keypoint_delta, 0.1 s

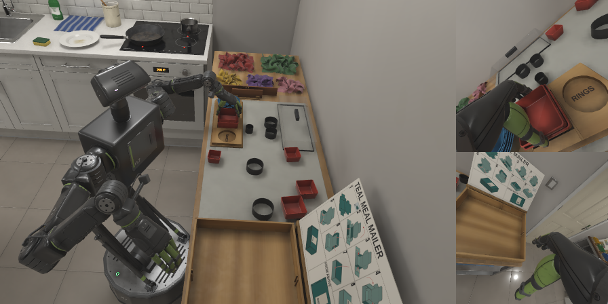R -150 831 467, 0 100 0, 90 0 -43, 96, tips 15 -12 123, 21 106 124, 4 106 125, -13 107 122, -28 104 102. L 52 1057 1402, 1 100 -1, -100 1 3, 96, tips 15 11 123, 21 -102 125, 4 -99 126, -13 -100 122, -27 -96 107. Base. Camera 1140, 3 69 72, 100 -5 0

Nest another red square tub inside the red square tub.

R500500500 L500500499514501500487501500t500492502i500503501m500503500r500501500l500500500 B500500500
